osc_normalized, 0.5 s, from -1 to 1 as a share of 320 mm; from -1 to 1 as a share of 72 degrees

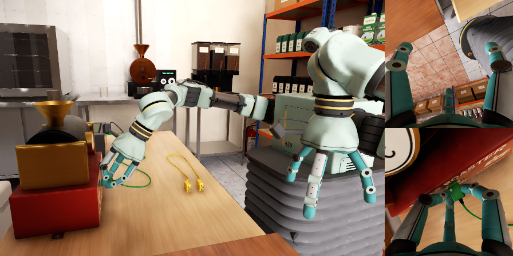R 700 -51 910, 57 -5 -82, -78 -36 -52, 13, tips 0 -3 145, 28 18 145, -4 5 147. L 333 307 986, 0 0 -100, 0 -100 0, 142, tips 0 82 147, 71 -41 147, -71 -41 147. Base. Camera 724 639 1209, -35 -91 -22, -93 36 1

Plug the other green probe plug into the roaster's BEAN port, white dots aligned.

[-0.003, 0.000, 0.001, 0.000, 0.000, 0.000, 0.85, 0.000, -0.097, 0.072, 0.158, 0.096, 0.072, -0.116, 0.068, 0.119, -0.001, 0.000, 0.000, 0.000, 0.000, 0.000, -1.00, 0.000, 0.000, 0.000, 0.000, 0.000, 0.000, 0.000, 0.000, 0.000, 0.000, 0.000, 0.000]
